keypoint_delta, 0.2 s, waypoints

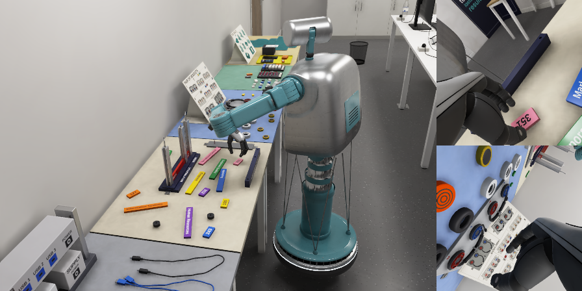R 260 873 2385, -65 32 69, -72 1 -69, 27, tips 15 17 124, 15 76 125, 7 44 74. L 33 946 1695, -6 100 2, -87 -6 49, 38, tips 15 -20 125, 21 -73 125, 4 -73 125. Base. Camera 1005, -3 47 88, 100 6 0

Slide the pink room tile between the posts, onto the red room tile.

R500500500497500497503500503t500501500i501501500m500500500 L497505503522505491513497494t500500500i500501500m500500500 B500500500
